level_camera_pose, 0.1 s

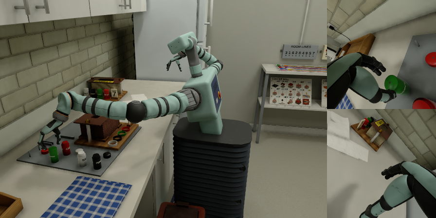R 74 447 1845, 0 100 0, -95 0 30, 81, tips 13 -10 103, 18 89 104, 3 90 105. L -482 548 947, 0 100 0, 72 -1 70, 43, tips 13 -12 104, 20 -68 105, 5 -68 105. Base. Camera 640, 0 38 93, 100 1 0
R519612711500600500405500530081t500500500i500500500m500500500 L379637487500600500572499570043t500500500i500500500m500500500 B500500500

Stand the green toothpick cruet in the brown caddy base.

L379638487500600500572500570043
